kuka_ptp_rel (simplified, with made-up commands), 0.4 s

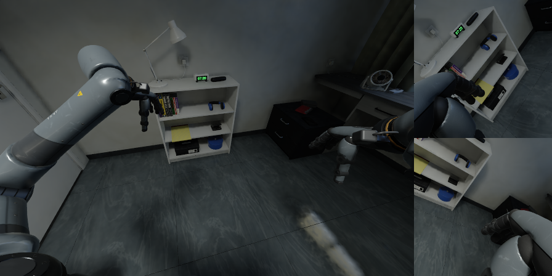R joints -66 101 83 144 84 -67 57, 438 -268 265, -1 0 -100, 100 1 -1, 96, tips 17 -13 122, 29 106 123, 6 107 125, -18 107 121. L joints 33 70 -5 127 65 -96 45, 538 284 280, -1 0 -100, -100 0 1, 96, tips 17 13 122, 29 -106 123, 6 -107 125, -18 -107 121. Torso joints 587. Base. Head 9 40. Camera 138 14 552, 76 12 -64, 16 -99 0

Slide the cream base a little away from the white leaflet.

R: PTP_REL {A1 -0.11, A2 0.69, A3 -0.17, A4 -0.57, A5 0.07, A6 0.06, A7 0.03}
L: PTP_REL {A1 0.43, A2 -0.15, A3 -0.66, A4 -0.50, A5 -0.20, A6 0.14, A7 -0.13}
SET_base({forward -96.8, left 0.6, turn_left -0.80})
